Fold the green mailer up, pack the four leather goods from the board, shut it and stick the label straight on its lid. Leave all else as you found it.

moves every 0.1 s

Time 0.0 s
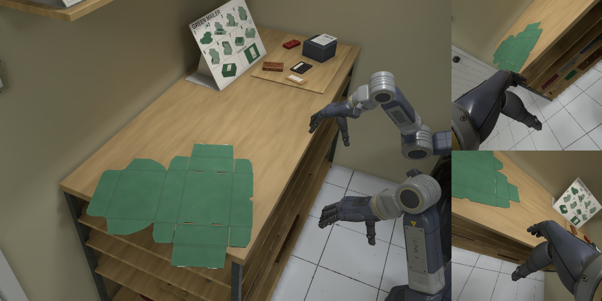C540 R584702510500600499420500560096t515488623i521606624m504606625r487607622l472604602e655708510 L579706420500600500580500440096t515512623i521394624m504394625r487393622l472396602e609718362

R502499500 L501499500
R502498500 L501497500
R501493500e500494500 L502493500e500494500
R501487500e500487500 L502487501e501488500
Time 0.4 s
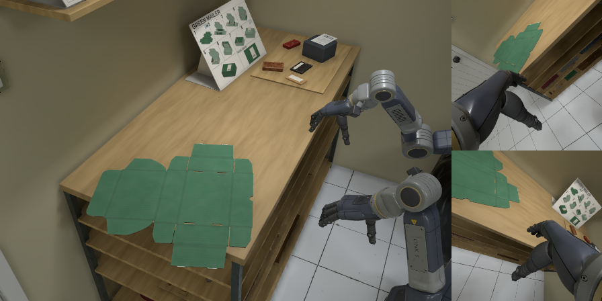C540 R584700510500600499420501560096t515488623i521606624m504606625r487607622l472604602e655707510 L579705420500600500580500440096t515512623i521394624m504394625r487393622l472396602e608717362

R502481500e500482500 L502481501e501483501
R502477500e500478500 L502477500e500479501
R501473501e499474500 L501473500e498475501
R501472500e499473499 L501472500e497473500
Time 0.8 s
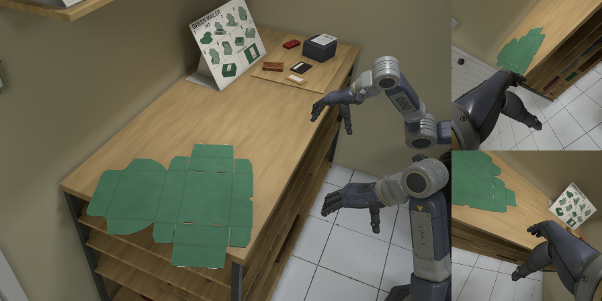C540 R584690510500600499420500560096t515488623i521606624m504606625r487607622l472604602e655697510 L579695421500600500580500440096t515512623i521394624m504394625r487393622l472396602e608707362

R502476500e499477499 L501475500e498477500
R502480500e500481500 L502480500e500481500
R501481500e500482500 L502482500e501483500
R501480500e500481500 L501480500e500482501
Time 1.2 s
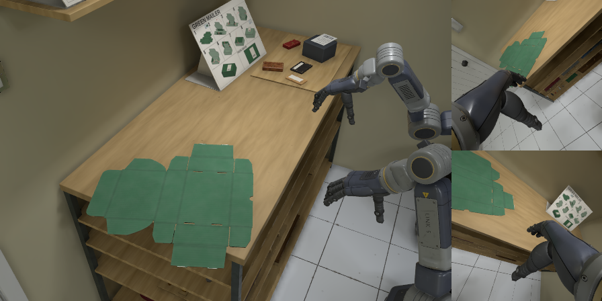C540 R584680510500600499420501560096t515488623i521606624m504606625r487607622l472604602e654688510 L579684420500600500580500440096t515512623i521394624m504394625r487393622l472396602e608698362

R502479500e500480500 L501478500e499480501
R502480500e500481500 L502480500e500481500
R502482501e500482500 L502482500e501483500
R501480501e500480500 L502480501e500481500
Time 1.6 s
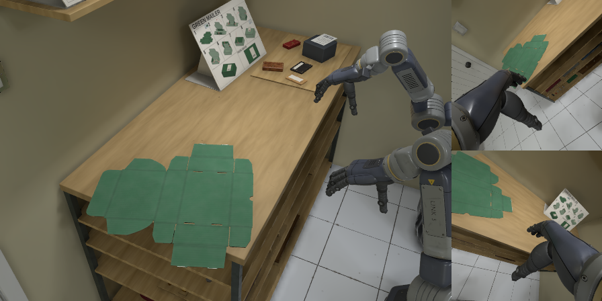C540 R584672510500600499420501560096t515488623i521606624m504606625r487607622l472604602e654679510 L579676420500600500580500440096t515512623i521394624m504394625r487393622l472396602e608689362

R501480500e500480500 L501480501e500481500
R502480500e500481500 L501480500e500482501
R502480500e500481500 L502480500e500482501
R502480500e500480500 L502480500e500481500
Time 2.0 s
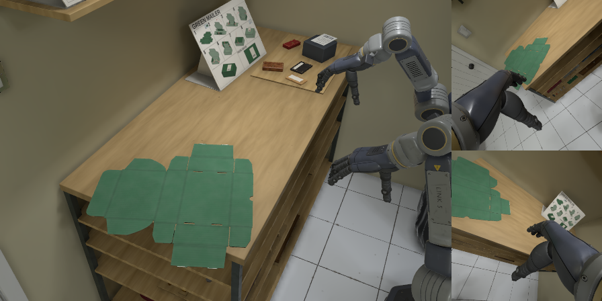C540 R584663510500600499420500560096t515488623i521606624m504606625r487607622l472604602e654671510 L579667421500600500580500440096t515512623i521394624m504394625r487393622l472396602e608681362

R502482500e500482500 L502482500e501483500
R502487501e501486500 L502487500e503487500
R501494501 L501493500e503494500
hold
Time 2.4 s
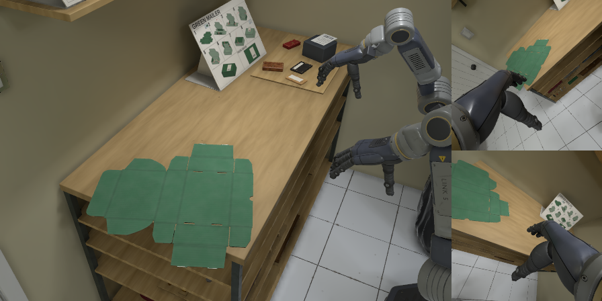C540 R584659510500600499420500560096t515488623i521606624m504606625r487607622l472604602e655665510 L579663420500600500580500440096t515512623i521394624m504394625r487393622l472396602e609675362

hold
R502498500 L502499501
hold
hold
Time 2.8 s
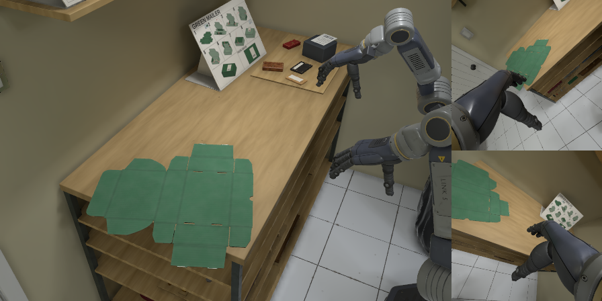C540 R584659510500600499420501560096t515488623i521606624m504606625r487607622l472604602e655665510 L579663421500600500580500440096t515512623i521394624m504394625r487393622l472396602e609675362

R502499500 B503500501
B509500503
L500499501 B516501505
B524501507
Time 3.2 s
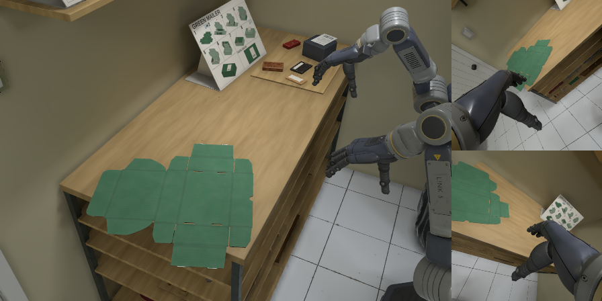C540 R579658511500600499419500559096t515488623i521606624m504606625r487607622l472604602e651665512 L576663422500600500581500441096t515512623i521394624m504394625r487393622l472396602e606675363

B532501509
B539502512
B544503514
B548503515
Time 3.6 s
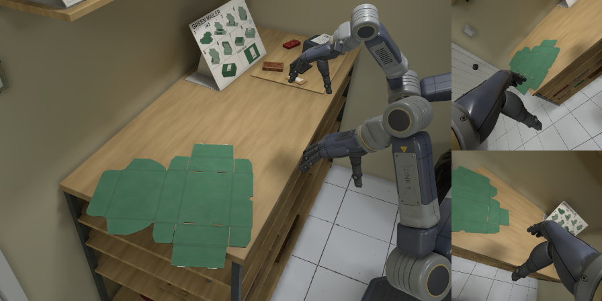C540 R561659517500600499417501556096t515488623i521606624m504606625r487607622l472604602e635665519 L561663427500600500583500444096t515512623i521394624m504394625r487393622l472396602e595675369

B552502516
B555502517
B557503517
B558503517
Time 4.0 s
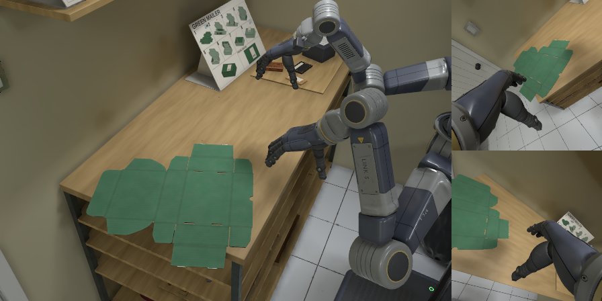C540 R537659522500600499414500552096t515488623i521606624m504606625r487607622l472604602e611665528 L542663432500600500586500449096t515512623i521394624m504394625r487393622l472396602e579675376

B557503517
B555503517
B553503516
B549503515
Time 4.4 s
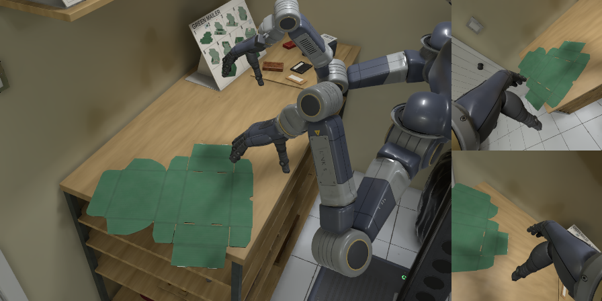C540 R516659526500600499412501548096t515488623i521606624m504606625r487607622l472604602e586665536 L524663436500600500588500452096t515512623i521394624m504394625r487393622l472396602e562675383

B544502513
B539502512
B532501510
B525501508
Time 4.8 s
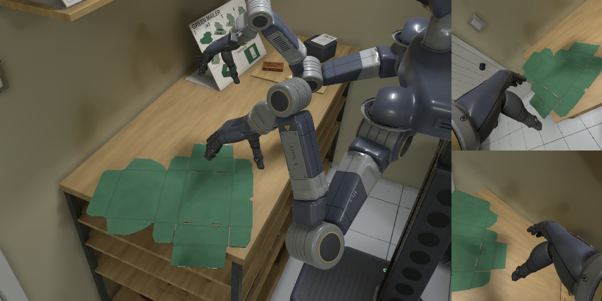C540 R496659528500600499410501544096t515488623i521606624m504606625r487607622l472604602e568665541 L508663439500600500590500456096t515512623i521394624m504394625r487393622l472396602e550675387

B517501505
B510501503
hold
hold
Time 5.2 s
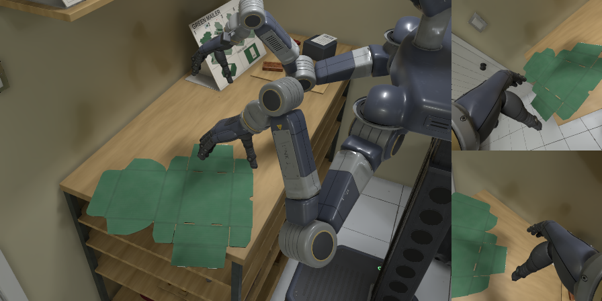C540 R493659528500600499410501543096t515488623i521606624m504606625r487607622l472604602e563665542 L506663440500600500590500457096t515512623i521394624m504394625r487393622l472396602e546675388

hold
hold
hold
hold
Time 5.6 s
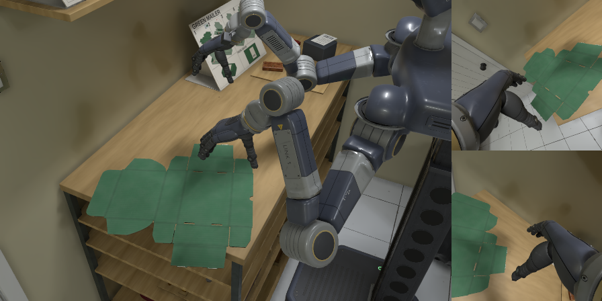C540 R493659529500600499410501543096t515488623i521606624m504606625r487607622l472604602e563665542 L506663440500600500590500457096t515512623i521394624m504394625r487393622l472396602e546675388

hold
hold
hold
Lt514491502i501494498m500497500
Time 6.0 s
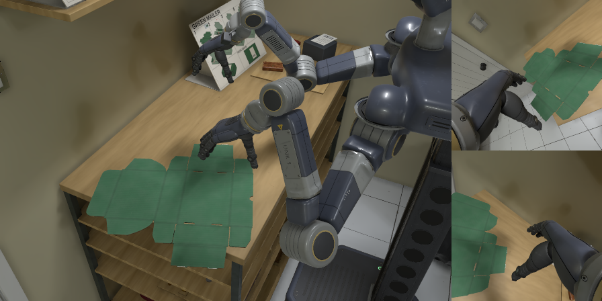C540 R493659529500600499410500543096t515488623i521606624m504606625r487607622l472604602e563665542 L506663440500600500590500457096t516512623i521394624m504394625r487393622l472396602e546675388

Lt545464498i502482491m500486497r499494498l499499499
Lt558435481i504473484m500477494r498484493l497496498
Lt539416461i504471478m500466485r496470483l493489492
Lt500421454i503482484m500473484l490481483
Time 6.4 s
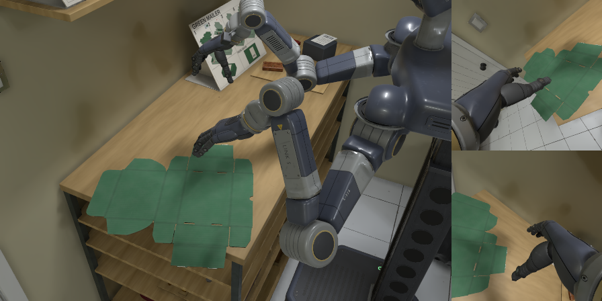C540 R493659529500600499410501543096t515488623i521606624m504606625r487607622l472604602e563665542 L506663440500600500590500457066t578448605i525367608m504367618r485375614l469392600e546675388

Lt479449469m500480485r497482485l492485485
Lt479477488i501496495m501490490r499491491
Lt489493498i501497496r499494494
Lt495498500m500498497
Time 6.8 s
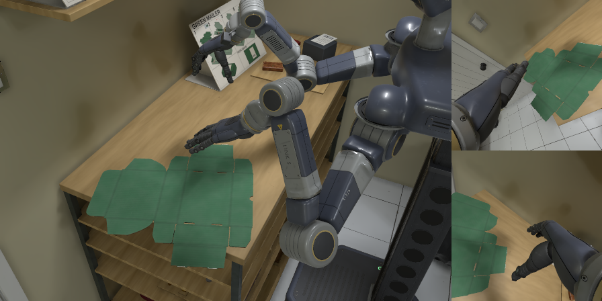C540 R493659529500600499410501543096t515488623i521606624m504606625r487607622l472604602e563665542 L506663440500600500590500457029t557397575i527357597m505349605r482355598l461379588e546675388

Rt515509502i501506498m500502500 Lt497499499i500499499m500497497l499498497
Rt545536498i502518491m500514497r499507498l499501499 Lt499499499
Rt558565481i504527484m500523494r498516493l497504498
Rt539584461i504529477m500534485r496530483l493511492 Lm500499498
